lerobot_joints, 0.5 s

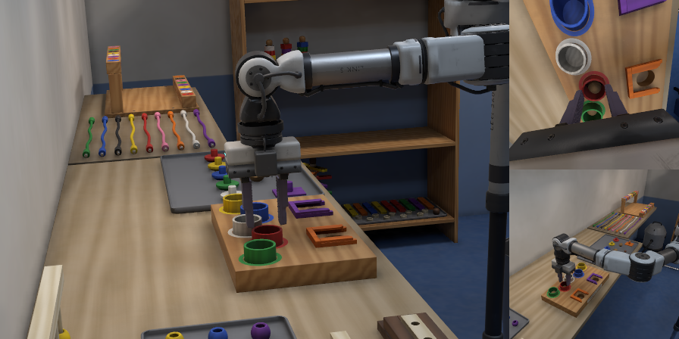R joints -75 96 93 82 84 89 85, 726 331 75, -1 1 -100, -100 3 1, 40. Torso joints 669. Base. Camera 920 1574 481, -14 -96 -25, -99 15 -5
{"j1.pos": -75.0, "j2.pos": 95.9, "j3.pos": 92.5, "j4.pos": 82.0, "j5.pos": 84.3, "j6.pos": 89.0, "j7.pos": 84.7, "grip.pos": 36, "t1.pos": 669.2, "forward.pos": 0.0, "left.pos": 0.0, "turn_left.pos": 0.0}

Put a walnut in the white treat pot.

{"j1.pos": -74.9, "j2.pos": 98.0, "j3.pos": 89.6, "j4.pos": 96.3, "j5.pos": 82.3, "j6.pos": 89.7, "j7.pos": 86.7, "grip.pos": 36, "t1.pos": 669.2, "forward.pos": 0.0, "left.pos": 0.1, "turn_left.pos": 0.0}
